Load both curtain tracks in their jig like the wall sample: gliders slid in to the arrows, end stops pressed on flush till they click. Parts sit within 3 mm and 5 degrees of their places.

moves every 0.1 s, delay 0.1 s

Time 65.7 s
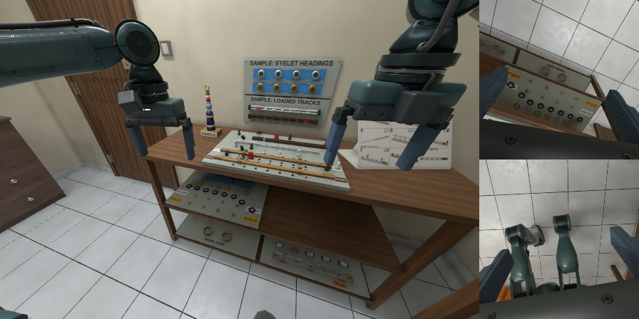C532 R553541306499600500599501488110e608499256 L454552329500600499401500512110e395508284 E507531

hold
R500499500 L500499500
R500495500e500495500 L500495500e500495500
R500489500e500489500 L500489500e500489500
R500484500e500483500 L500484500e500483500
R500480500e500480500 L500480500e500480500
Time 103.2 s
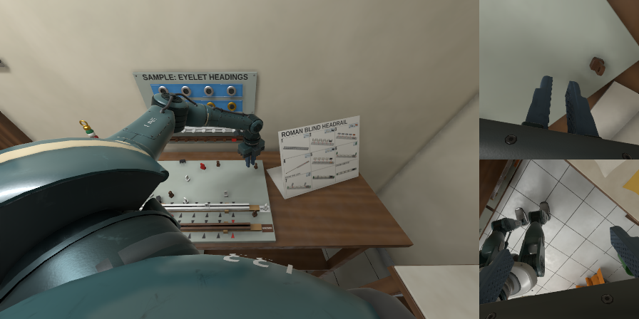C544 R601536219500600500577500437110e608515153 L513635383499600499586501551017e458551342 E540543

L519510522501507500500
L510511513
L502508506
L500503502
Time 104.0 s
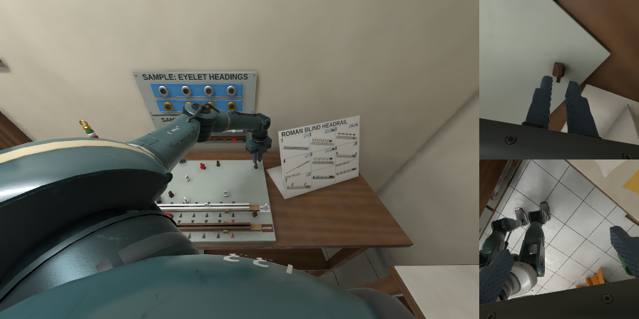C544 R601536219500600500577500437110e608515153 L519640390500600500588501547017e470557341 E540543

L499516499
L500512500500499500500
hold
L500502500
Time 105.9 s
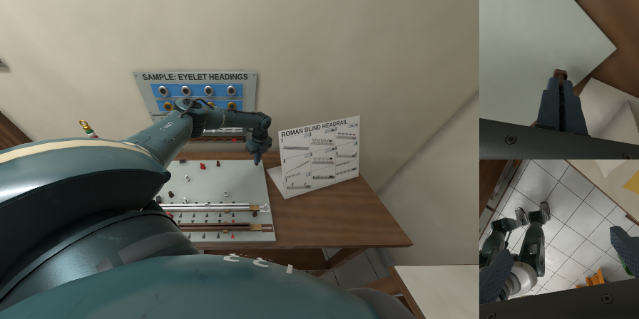C544 R601536219500600500577500437110e608515153 L518633382499600500584501555003e459549343 E540543

L495498447499477501500
L496500447500476502500
L496501446500475502500e486494499
L496500446500475502500e492494500
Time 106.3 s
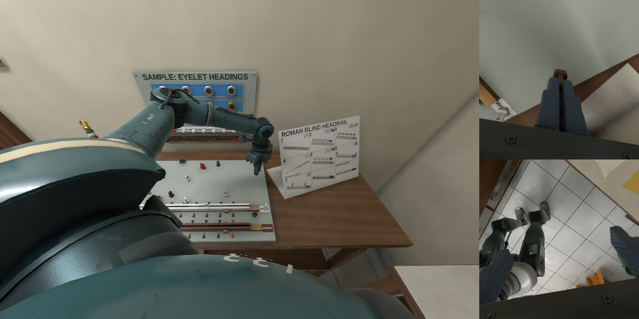C544 R601536219500600500577500437110e608515153 L516632360497600500561502579003e450547342 E540543

L495500447500474502500
L495501447500474502500
L496500447501475501500
L496501447501476501500
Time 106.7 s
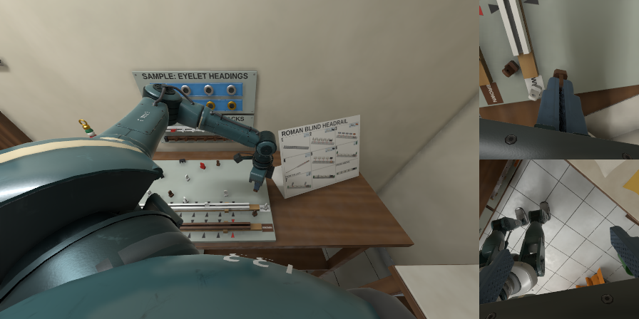C544 R601535219500600500577500437110e608515153 L514631337494600499528502596003e449546342 E540543

L496503447500479501500
L496506450500483501500e513507500
L496516461500489501500
L498525474500494501500
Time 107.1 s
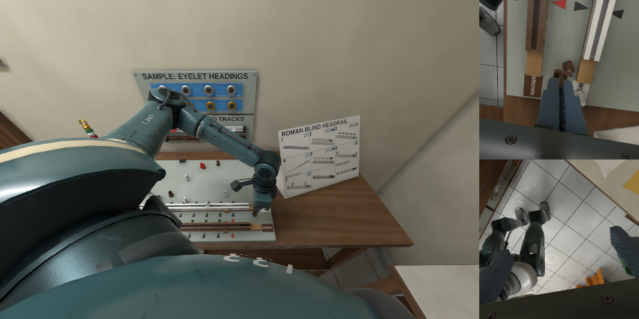C544 R601536219500600500577500437110e608515153 L513633316493600499501501600003e453550342 E540543

L499525487
L500518496
L500510500
hold
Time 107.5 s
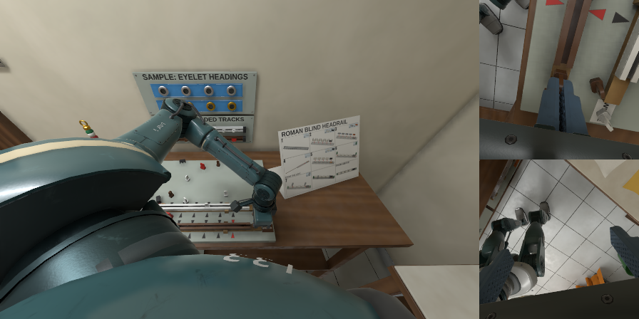C544 R601536219500600500577500437110e608515153 L512642311492600499498501600003e456555342 E540543

hold
hold
L499501501
L497500500
L494500500
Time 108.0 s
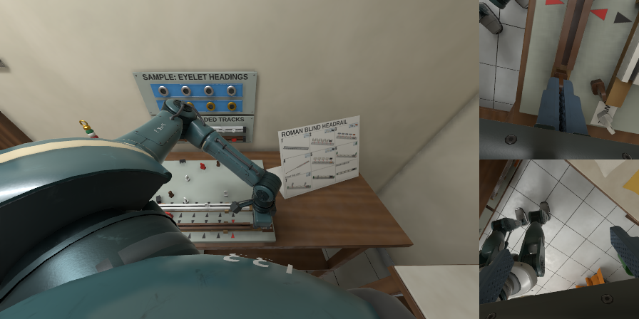C544 R601536219500600500577500437110e608515153 L512642311493600499498501600003e455555342 E540543

L493500500
L494500501
L494500501
L495500500
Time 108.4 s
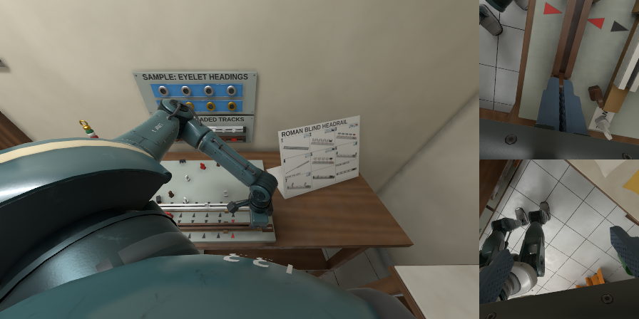C544 R601536219500600500577500437110e608515153 L509642311492600499498501600003e453554342 E540543

hold
L499500500
hold
hold
L493500500500500499500
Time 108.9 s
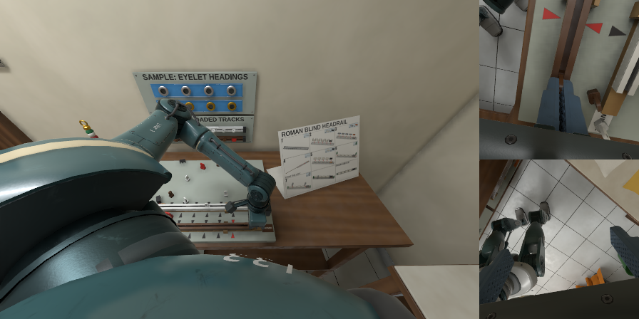C544 R601536219500600500577500437110e608515153 L508642311492600499498501600003e452554342 E540543

L483501500500500498500
L471501499501500496500
L461500499501500495500
L453500499501500496500e446491487
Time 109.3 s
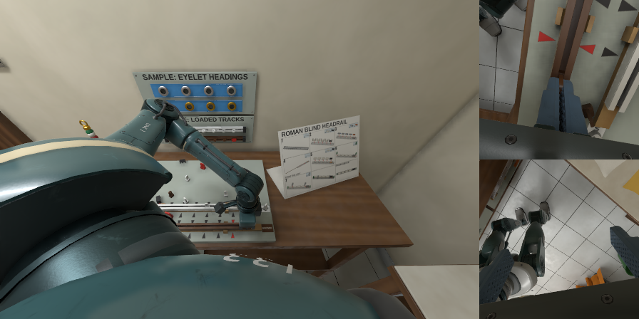C544 R601536219500600500577500437110e608515153 L497643311498600500498500600003e438553340 E540543

L451500499500500498500
L451500499500500499500
L450500499
L450500499
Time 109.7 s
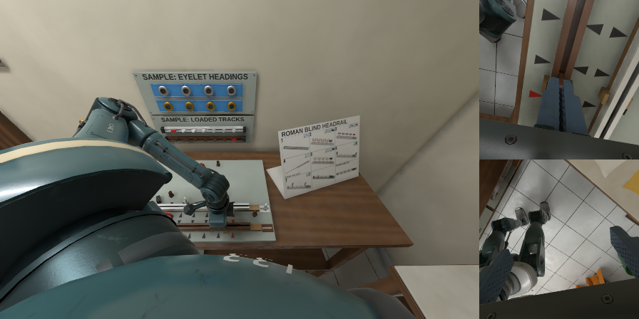C544 R601536219500600500577500437110e608515153 L476642310500600500498500600003e415549329 E540543

L451500499
L457500500
L464500500
L473500500500500501500e480489478
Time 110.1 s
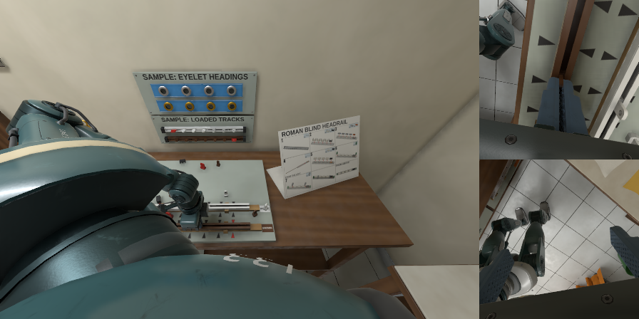C544 R601536219500600500577500437110e608515153 L458642309500600500498500600003e397544313 E540543

L482500500e489492487
L491500500e495496495
Le498499498
L500500500
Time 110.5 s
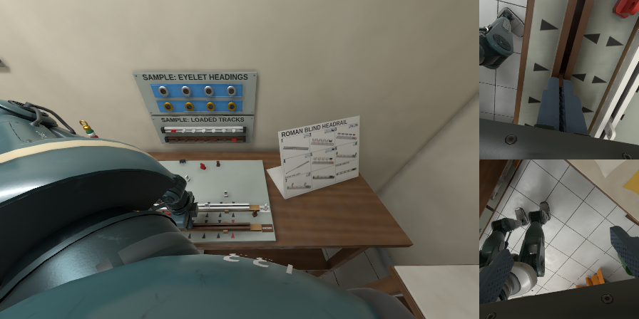C544 R601536219500600500577500437110e608515153 L453642309500600500498500600003e394541309 E540543

hold
L500500500500500500511
hold
hold
hold
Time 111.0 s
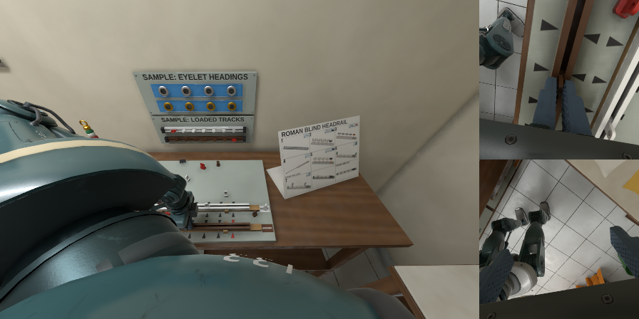C544 R601536219500600500577500437110e608515153 L453642309500600500498500600014e394541309 E540543

hold
hold
L500491501
L497482504500498500503
L487482516500492500500
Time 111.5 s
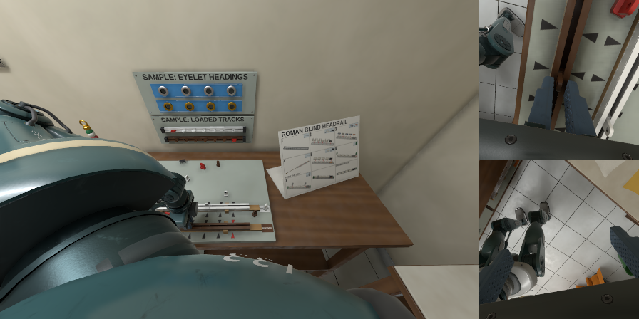C544 R601536219500600500577500437110e608515153 L453639310500600500497500600017e392540306 E540543

L476488529500484500500
L472494534500476500500
L473498533500470500500
L475499532500468500500
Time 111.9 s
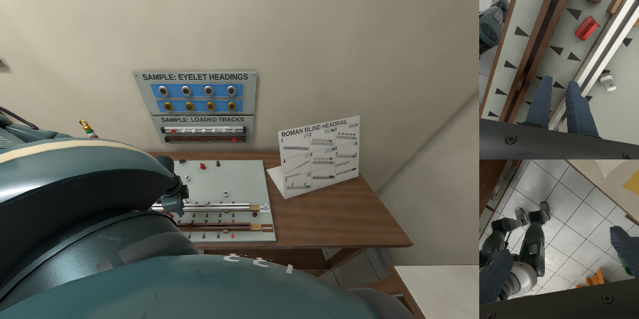C544 R601536219500600500577500437110e608515153 L442635323500600500465500594017e387536297 E540543

L475499532500468500500e496503491
L475500531500469500500
L475501531500470500500
L474503532500473500500
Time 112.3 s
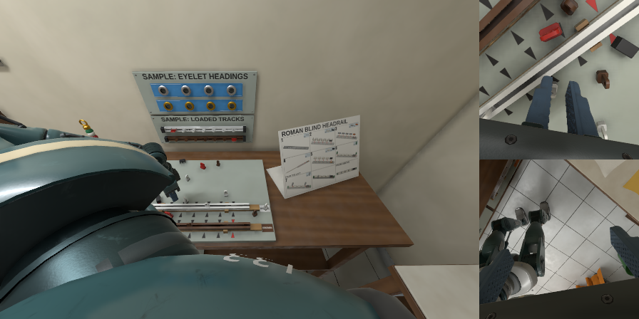C544 R601535219500600500577500437110e608515153 L432635336500600499427500568017e386537295 E540543

L476505530500478500500
L482508522500486500500
L490510513
L496508505501499500500
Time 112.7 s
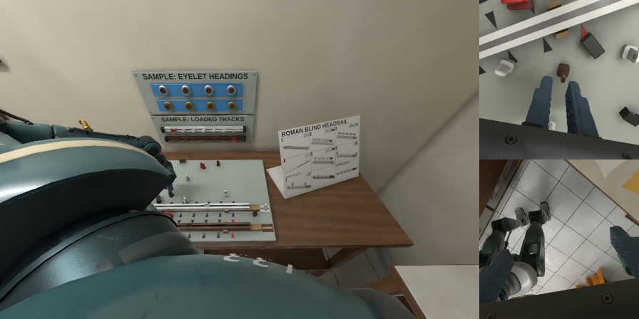C544 R601535219500600500577500437110e608515153 L424638346500600499413501550017e388538298 E540543

L499503501501500500500
hold
hold
L500507500500501500500
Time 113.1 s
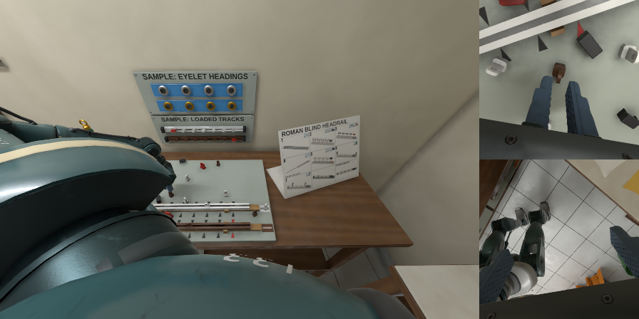C544 R601535219500600500577500437110e608515153 L423639346500600500413500550017e388538298 E540543

L500514500
L500515500500501500500
L501512500
hold
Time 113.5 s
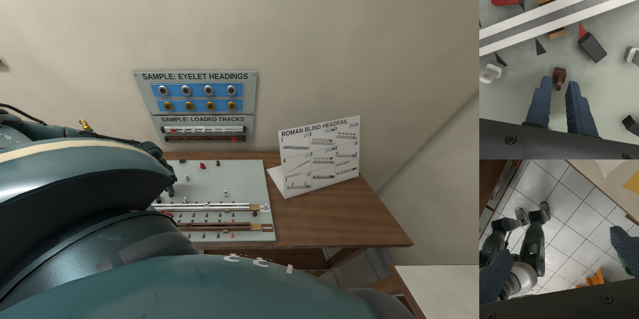C544 R601535219500600500577500437110e608515153 L423644346500600500414500551017e389539302 E540543

L500502500
hold
L500500500500500500483
hold
hold
